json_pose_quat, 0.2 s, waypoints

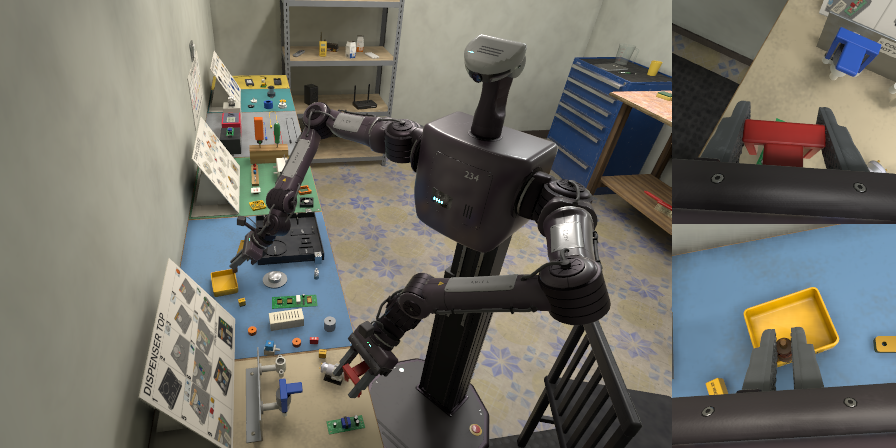R 473 -547 103, 52 -44 -73, -64 -77 0, 11. L 550 43 178, 65 -15 -74, -21 -98 0, 54. Base. Camera 1005 438 1037, -58 -58 -58, -73 69 4
{"right": {"position": [0.473, -0.547, 0.103], "rotation": [0.127, 0.875, -0.317, 0.343], "gripper": 0.011}, "left": {"position": [0.550, 0.043, 0.178], "rotation": [0.040, 0.928, -0.101, 0.356], "gripper": 0.054}, "base": [0.000, 0.000, 0.000]}

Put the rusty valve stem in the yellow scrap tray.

{"right": {"position": [0.502, -0.575, 0.048], "rotation": [0.126, 0.875, -0.317, 0.344], "gripper": 0.000}, "left": {"position": [0.551, 0.042, 0.177], "rotation": [0.040, 0.928, -0.101, 0.355], "gripper": 0.044}}
